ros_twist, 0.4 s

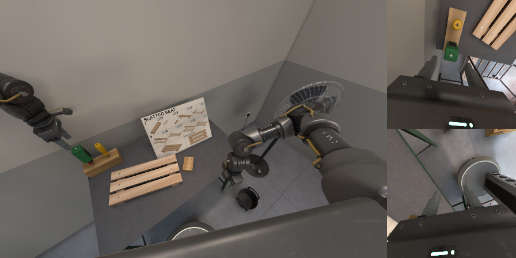R 348 -237 82, 0 0 -100, -99 -17 0, 57. L 579 502 282, 0 0 -100, -91 -42 0, 66. Base. Camera 128 -13 770, 66 -12 -75, -17 -98 0

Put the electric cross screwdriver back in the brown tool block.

finished: true
